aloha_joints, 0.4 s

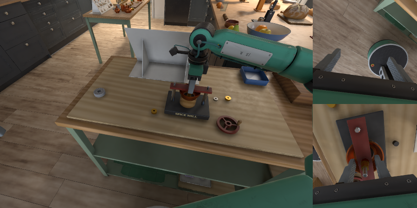R joints 91 51 -84 106 -87 97 -12, 568 -260 138, 0 0 -100, 92 -40 0, 44. L joints 98 81 -81 121 100 -104 42, 436 419 191, 0 0 -100, 0 -100 0, 110. Torso joints 535. Base. Camera 133 -16 527, 68 -15 -72, -21 -98 0
[1.718, 1.414, -1.422, 2.116, 1.745, -1.808, 0.725, 1.00, 1.590, 0.893, -1.458, 1.845, -1.526, 1.689, -0.205, 0.40, 0.535, 0.000, 0.000, 0.000]

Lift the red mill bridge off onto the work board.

[1.718, 1.414, -1.422, 2.116, 1.745, -1.808, 0.725, 1.00, 1.590, 0.894, -1.458, 1.847, -1.529, 1.688, -0.203, 0.08, 0.535, 0.000, 0.000, 0.000]
